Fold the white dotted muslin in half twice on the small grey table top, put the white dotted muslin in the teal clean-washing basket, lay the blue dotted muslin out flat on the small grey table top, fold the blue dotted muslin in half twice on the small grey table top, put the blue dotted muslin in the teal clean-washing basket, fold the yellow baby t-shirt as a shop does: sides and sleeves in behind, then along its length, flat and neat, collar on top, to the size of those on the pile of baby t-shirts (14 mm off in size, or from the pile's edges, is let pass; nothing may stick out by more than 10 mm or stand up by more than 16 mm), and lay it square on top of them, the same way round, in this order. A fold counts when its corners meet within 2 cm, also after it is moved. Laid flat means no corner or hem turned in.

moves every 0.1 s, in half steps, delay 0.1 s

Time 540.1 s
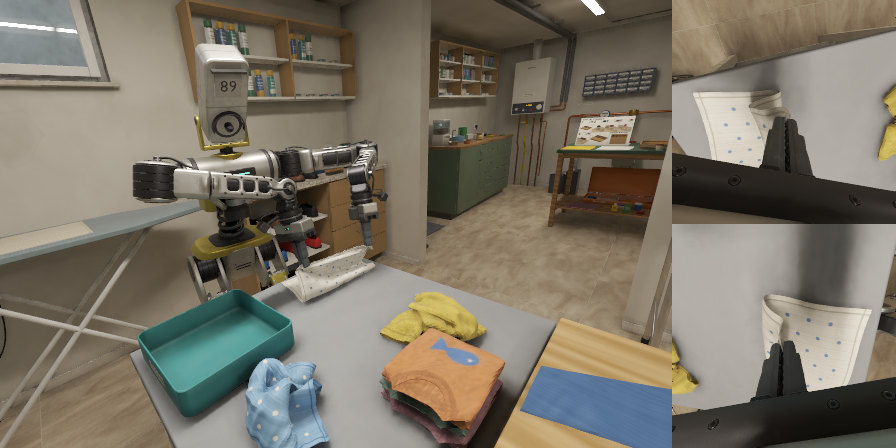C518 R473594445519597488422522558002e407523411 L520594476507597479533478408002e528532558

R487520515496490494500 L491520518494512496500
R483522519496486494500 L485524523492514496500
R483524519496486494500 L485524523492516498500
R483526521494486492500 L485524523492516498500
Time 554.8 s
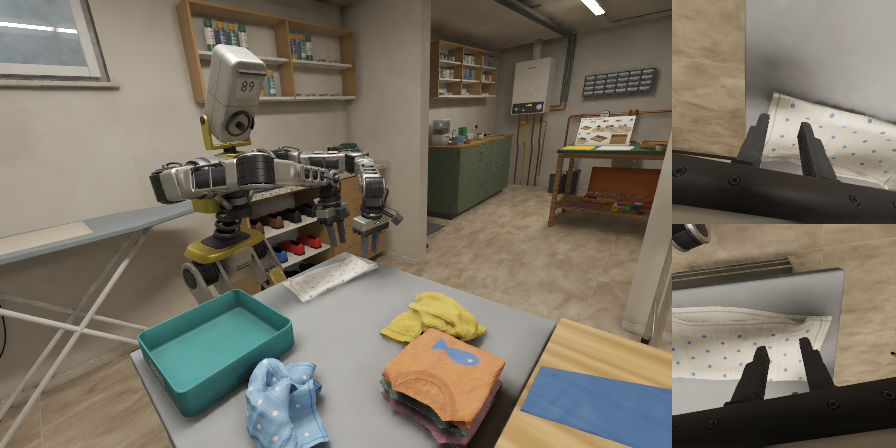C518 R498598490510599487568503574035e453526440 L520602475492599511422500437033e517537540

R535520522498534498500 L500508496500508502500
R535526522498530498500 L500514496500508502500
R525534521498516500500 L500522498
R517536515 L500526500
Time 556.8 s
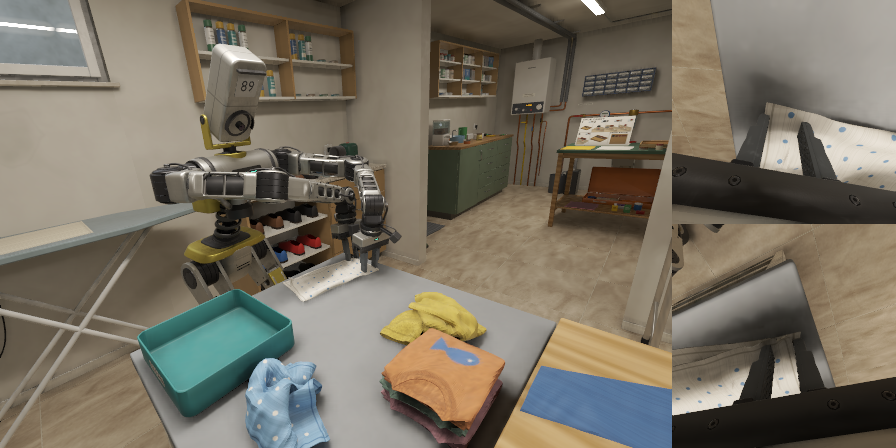C518 R507614495508598484581503558023e456538453 L519614475492599511419500441033e516543539

R494502496 L496504498
R494504496500500500492 L494504496500500500490
R494504496500500500500e500490496 L494504496500500500490
R496504496500500500497e500494496 L494504496500500500495
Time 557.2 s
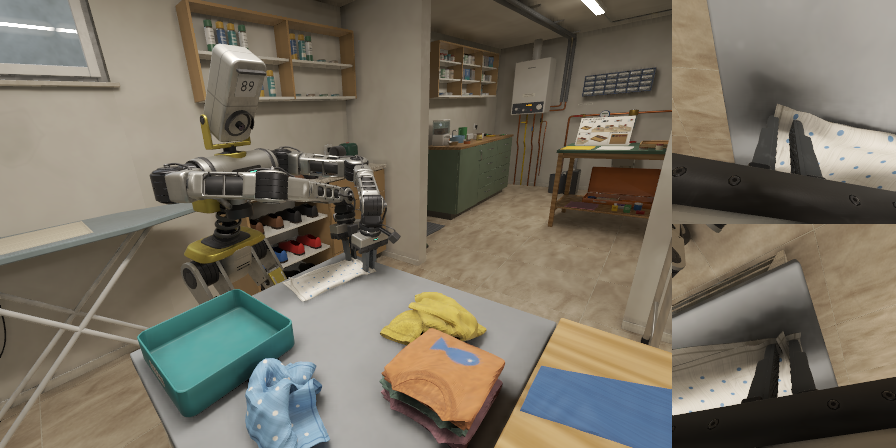C518 R506614494508598484581503558013e456537452 L519614475492599511419500441014e516543538

R496504496e500500496 L494504496e500494494
R496504496500500502496 L494504496500500502497e500492492
R494504494 L494504498e500500494
R494504494 L494504498
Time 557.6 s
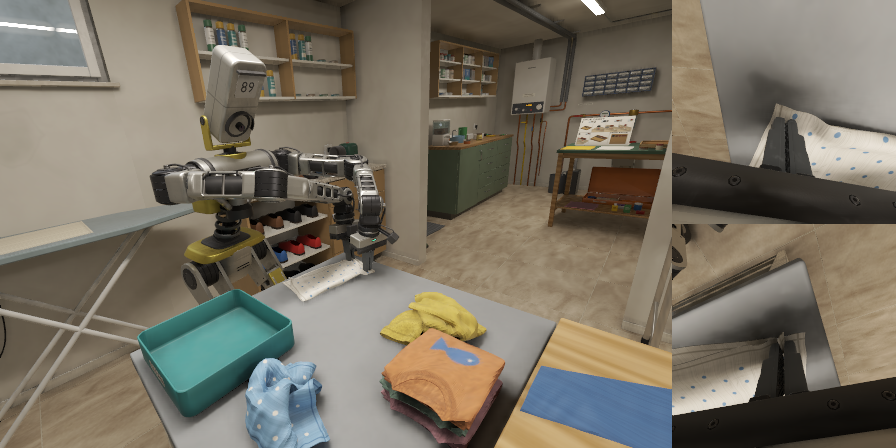C518 R505614494507598484581504558004e456537451 L518614474492599511419500441001e516542537

R494504494500500500500 L494504496
L494504496
R496504496
hold
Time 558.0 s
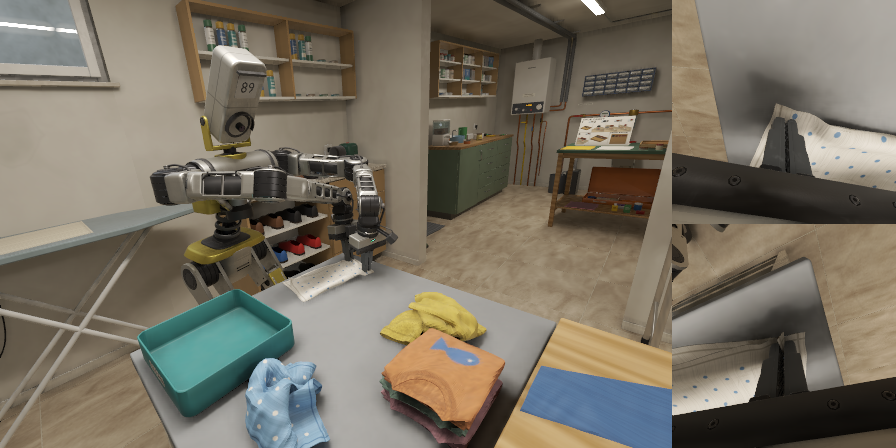C518 R504614493508598484581503558004e456537450 L517614473492599511419500441002e516542537

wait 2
R500498498 L498500498
R498494498 L496494498
R498488496500500500495 L496488498
R496482496 L496482498
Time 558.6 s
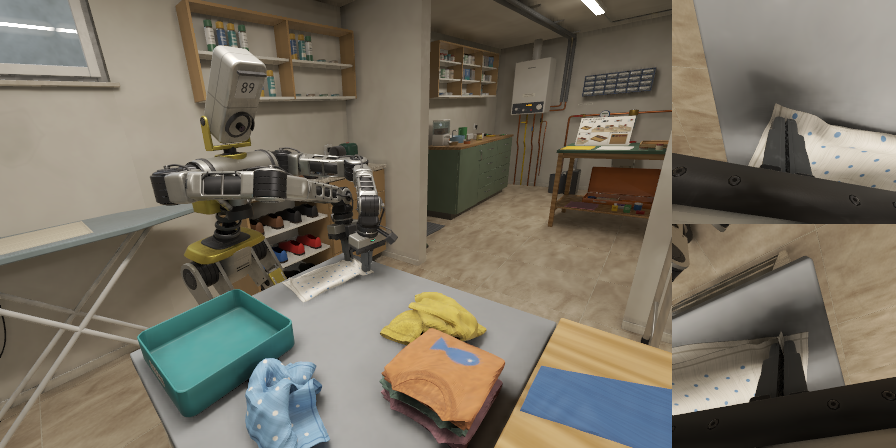C518 R504613493507598484581504558003e456536449 L516613473492599511419500441001e516542537

R496482496 L496480498500500500495
R496482498 L498482498
R498484498 L498486498
R498488498 L498488498
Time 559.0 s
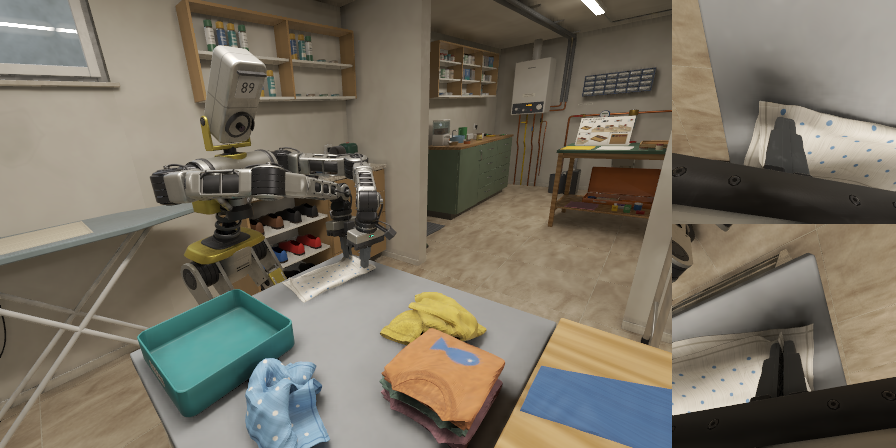C518 R503609492508598484581503558003e456533448 L516609473492599511419500441000e516540537

hold
hold
hold
R502504502 L500500500500500500510
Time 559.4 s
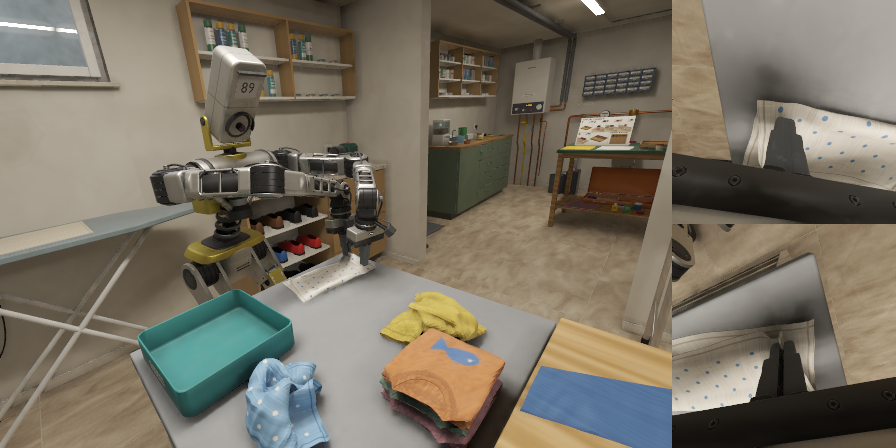C518 R503608492507598484581504558003e455533447 L516608473492599511419500441000e516540537

R502506504 L500500502500500502515
R504510504 L502500504500500504500
R506512504 L504500506502500504510
R506512506 L502500508502500504500
